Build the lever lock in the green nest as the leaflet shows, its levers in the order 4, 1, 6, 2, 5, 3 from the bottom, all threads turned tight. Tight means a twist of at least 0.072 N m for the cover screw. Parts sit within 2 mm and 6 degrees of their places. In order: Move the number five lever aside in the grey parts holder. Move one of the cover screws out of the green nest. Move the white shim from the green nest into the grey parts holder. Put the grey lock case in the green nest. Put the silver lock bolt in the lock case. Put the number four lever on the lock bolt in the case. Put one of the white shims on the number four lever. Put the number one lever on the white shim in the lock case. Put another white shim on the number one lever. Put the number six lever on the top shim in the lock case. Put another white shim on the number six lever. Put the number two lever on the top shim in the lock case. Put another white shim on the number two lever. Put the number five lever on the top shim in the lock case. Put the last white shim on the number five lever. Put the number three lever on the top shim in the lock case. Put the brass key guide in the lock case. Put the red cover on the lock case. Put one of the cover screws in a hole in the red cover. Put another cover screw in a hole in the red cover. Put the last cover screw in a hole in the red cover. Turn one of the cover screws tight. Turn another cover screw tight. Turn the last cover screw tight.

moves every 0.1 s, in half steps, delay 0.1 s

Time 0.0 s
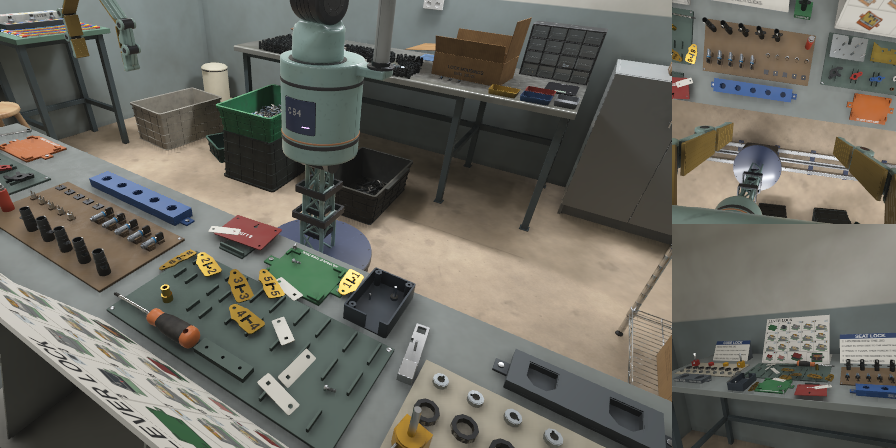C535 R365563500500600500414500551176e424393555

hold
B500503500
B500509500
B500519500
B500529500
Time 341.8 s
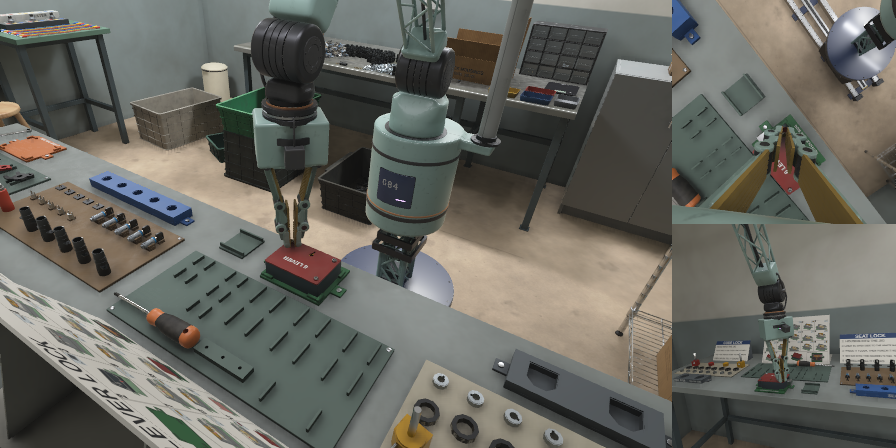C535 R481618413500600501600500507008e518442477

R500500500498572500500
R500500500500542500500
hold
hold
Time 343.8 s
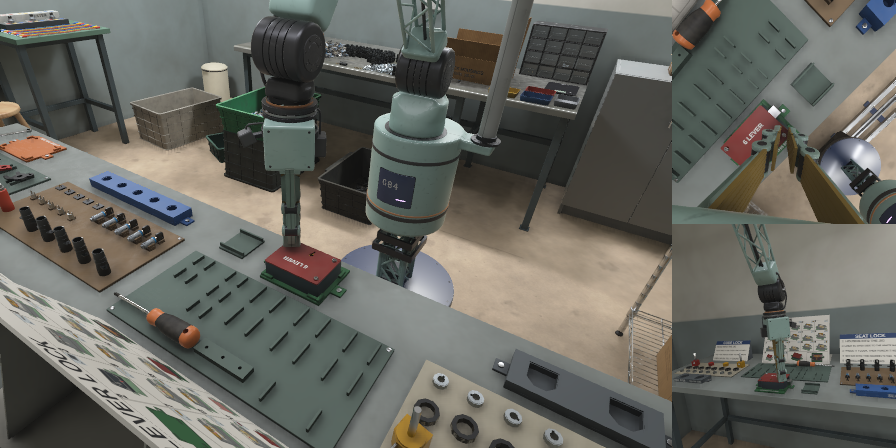C535 R481617413500600500478500598014e518441478

R500500500500420500500
R500500500500420500500
R500500500500420500500
R500500500500420500500
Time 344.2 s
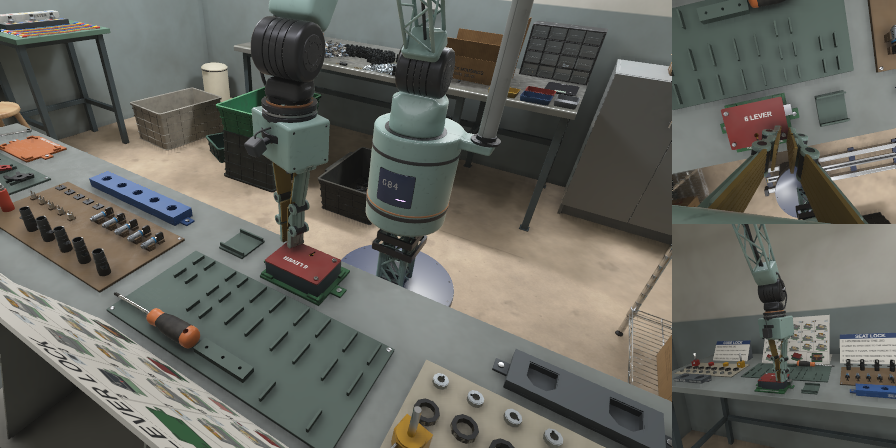C535 R481617413500600500426500567014e518441478

R500500500500420500500
R500500500500420500500
R500500500500420500500
R500500500500420502500
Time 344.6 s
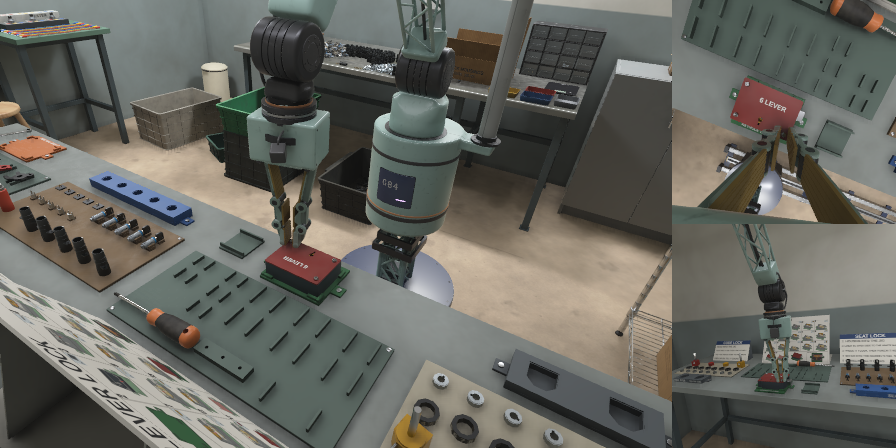C535 R481617413500600500401500514014e517441478

R500500500500420502500
R502500500500420500500
R500500500500420500500
R500500500500420500500
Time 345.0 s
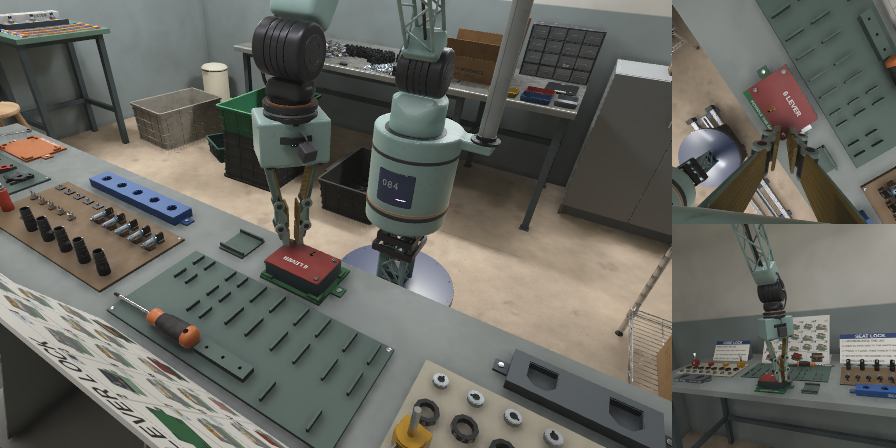C535 R481617413500600500408500462014e518441478

R500500500500420500500
R500500500500420500500
R500500500500420500500
R500500500500420500500
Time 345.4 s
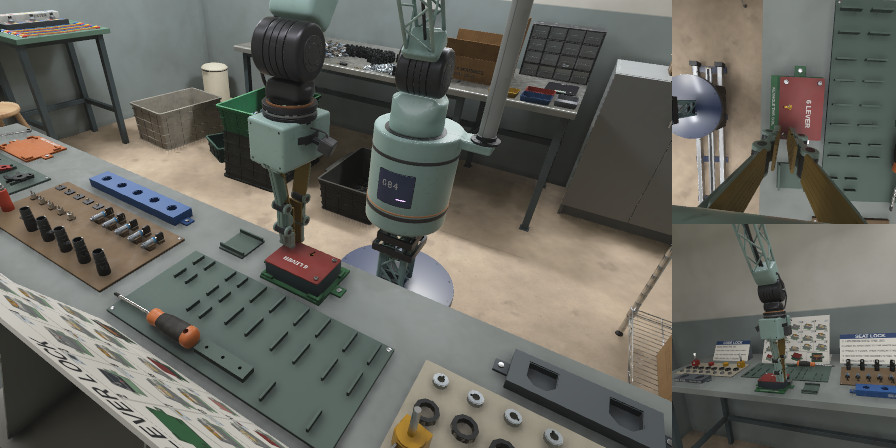C535 R481617413500600500452500412014e518441478

R500500500500420500500
R500500500500420500500
R500500500500420500500
R500500500500420500500
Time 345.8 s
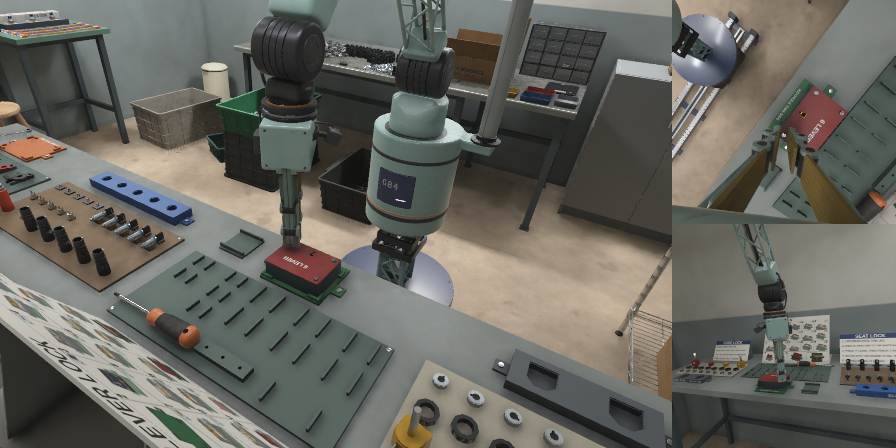C535 R481617413500600500511500401014e518441478

R500500500500420500500
R500502500500420500500
R500504500500424500486
R500502500500476500500
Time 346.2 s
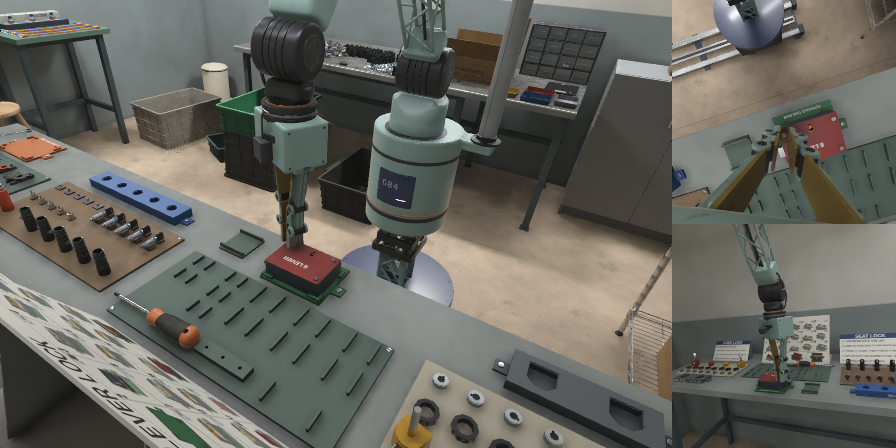C535 R481618413500600500566500425014e517441478

R500500500500538500500
R500500500500574500500
R500500500500582500500
R500500500500582500500
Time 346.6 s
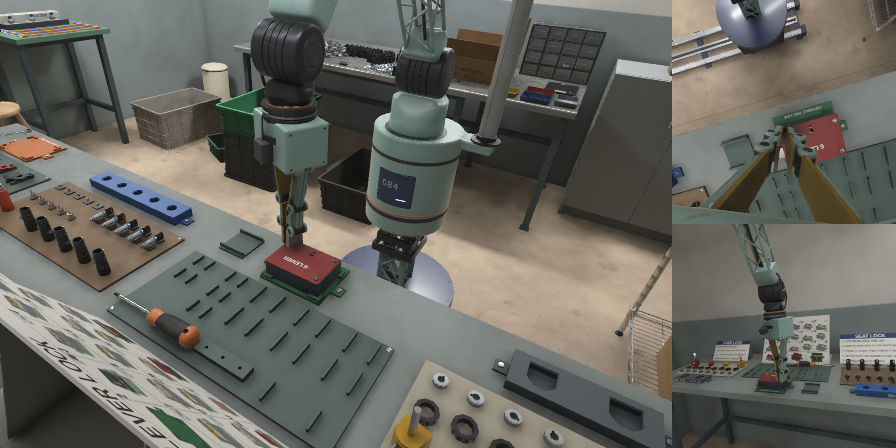C535 R481618413500600500543500409007e517441478

R500500500500580500500
R500500500500580500500
R500500500500580500500
R500498500500580500500
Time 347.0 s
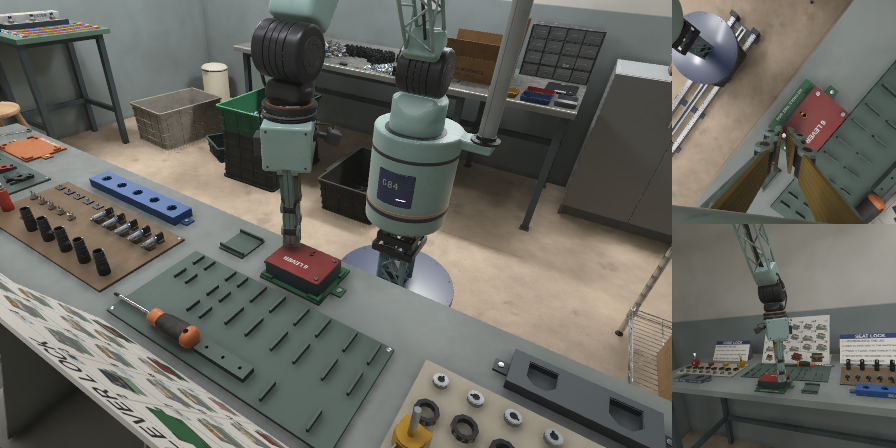C535 R481618413500600500491500400007e517441478

R500498500500580500500
R500498500500580500500
R500498500500580500500
R500498500500580500500
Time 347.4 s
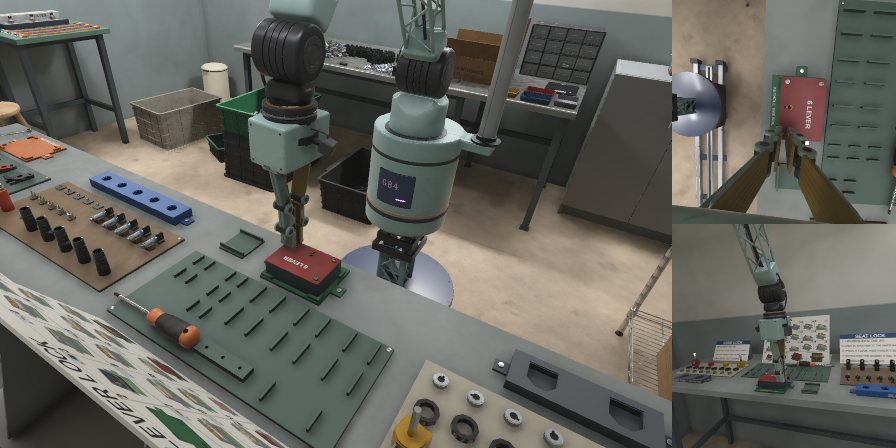C535 R481618413500600500430500429007e518441478

R500498500500580500500
R500498500500580500500
R500498500500580500500
R500498500500580500500
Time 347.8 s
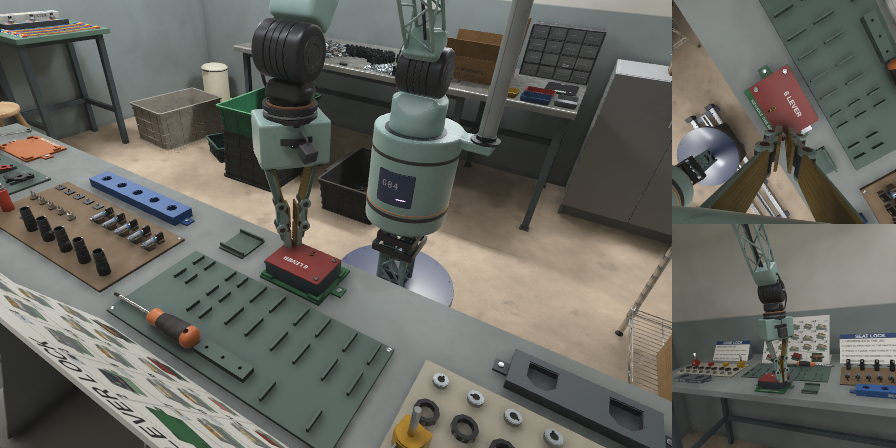C535 R481618413500600500402500481007e518441478

R500498500500580500500
R500498500500580500500
R500498500500580498500
R500498500500580498500
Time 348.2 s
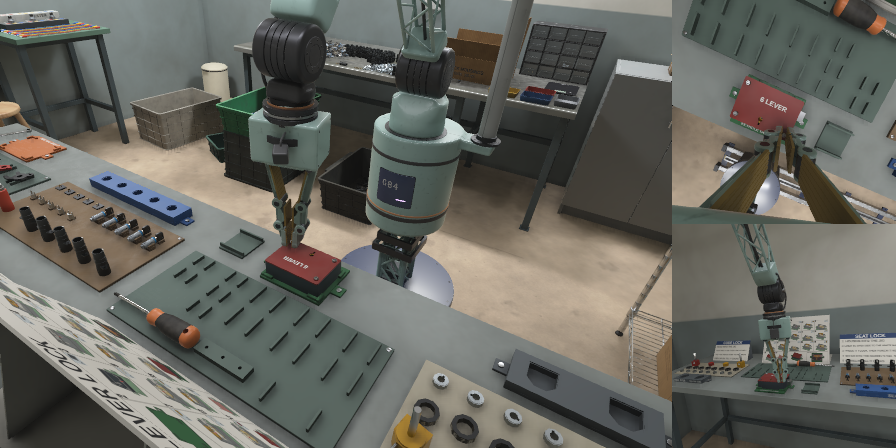C535 R481618413500600500409500540007e518441478

R500498500500580500500
R500498500500580500500
R500498500500580500500
R500498500500580500500
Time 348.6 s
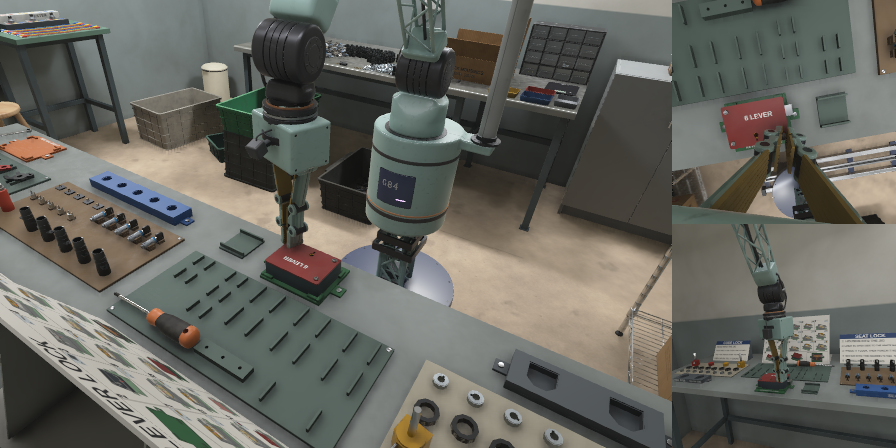C535 R481618413500600500448500585007e517442478

R500498500500580500500
R500498500500580500500
R500498500500580500500
R500498500500580500500
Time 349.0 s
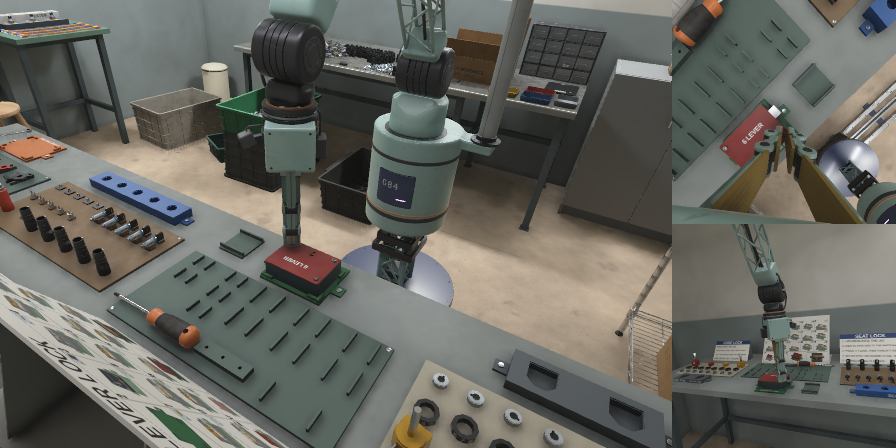C535 R481618413500600500498500600007e518442478

R500498500498580500500
R500498500498580500500
R500498500500580500500
R500498500500580500500
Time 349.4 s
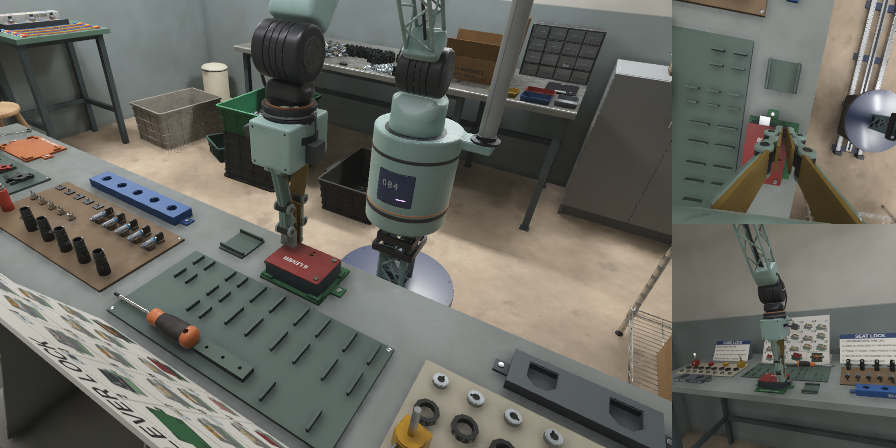C535 R481618413500600500561500579007e517441478

R500498500500580500500
R500498500500580500500
R500498500500580500500
R500498500500580500500
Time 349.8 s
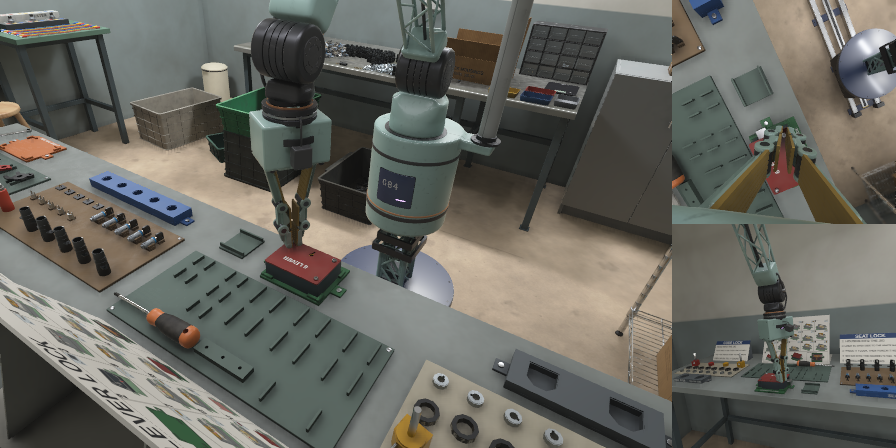C535 R481618413500600500595500530007e517442478

R500498500500580500500
R500498500500580500500
R500498500500558500500
R500498500500526500500
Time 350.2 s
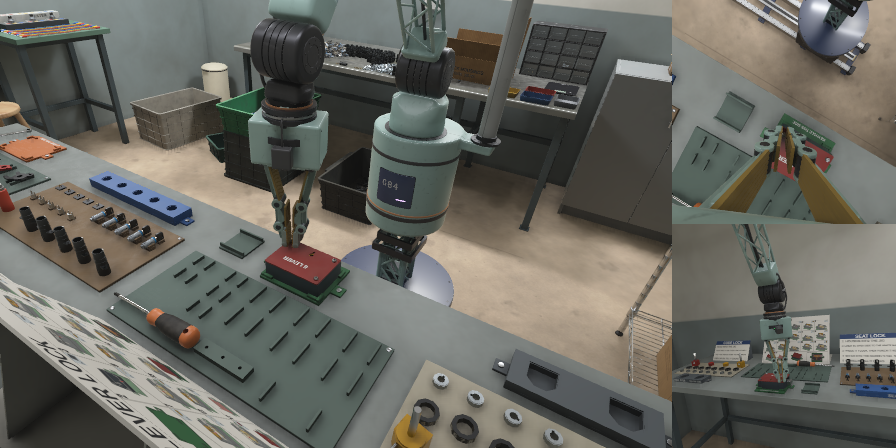C535 R481618413500600500596500472007e517442478

hold
hold
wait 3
R502496500
hold
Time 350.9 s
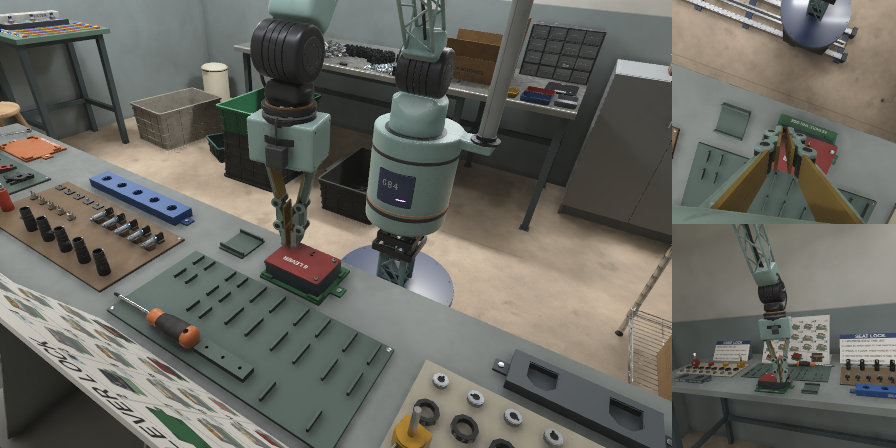C535 R481618413500600500594500466007e517442478

hold
R500496500500494500510
R500496500500466500507
R500496500500436500500
